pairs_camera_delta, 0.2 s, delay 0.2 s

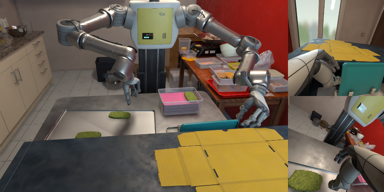R -66 10 1040, 2 87 50, 33 -48 81, 65, tips 12 10 134, 25 91 135, 7 91 135, -11 43 71. L 380 103 790, -66 74 9, -24 -33 91, 22, tips 15 -32 135, 26 -70 135, 7 -70 136, -11 -44 71. Base. Camera 614, -1 -87 -48

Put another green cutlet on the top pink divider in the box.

R: position x=-59 y=+33 z=-2 rotation rx=+0.1 ry=-13.1 rz=-7.1 grip=+1 thumb thumb_x=+0 thumb_y=+0 thumb_z=+0 index index_x=+0 index_y=+0 index_z=+0 middle middle_x=+0 middle_y=+0 middle_z=+0 ring ring_x=+0 ring_y=+0 ring_z=+0 | L: position x=-4 y=+4 z=+1 rotation rx=-0.3 ry=-0.3 rz=+0.1 grip=-1 thumb thumb_x=+0 thumb_y=+0 thumb_z=+0 ring ring_x=+0 ring_y=+0 ring_z=+0 | base forward=+0 left=+0 turn_left=+0.0
